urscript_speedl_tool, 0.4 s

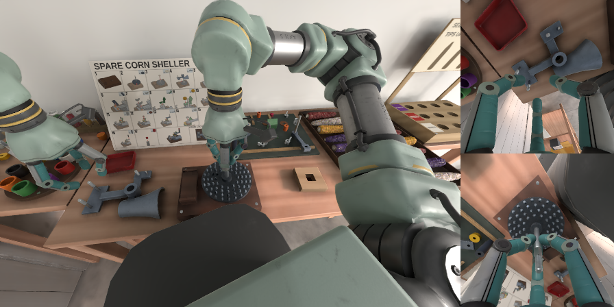R -8 293 242, 0 100 -7, -89 -3 -46, 6, tips 0 -11 146, 9 6 146, -9 6 146. L -348 307 218, 0 100 0, 99 0 17, 46, tips 0 32 147, 27 -16 147, -27 -15 147. Base. Head -22 47. Camera 429, 0 73 68, 100 0 0

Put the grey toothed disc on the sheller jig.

speedl(in_tool([-0.002, -0.002, 0.031, 0.00, 0.00, 0.00]), a=5) # right
rq_move(223) # right
set_thumb([0.000, 0.000, 0.000]) # right
set_index([0.000, 0.000, 0.000]) # right
set_middle([0.000, 0.000, 0.000]) # right
speedl(in_tool([0.000, 0.001, 0.000, 0.00, 0.00, 0.00]), a=5) # left
rq_move(170) # left
set_thumb([0.000, 0.000, 0.000]) # left
set_index([0.000, 0.000, 0.000]) # left
set_middle([0.000, 0.000, 0.000]) # left
set_base([0.000, 0.000, 0.000])
set_head([0.00, 0.00])
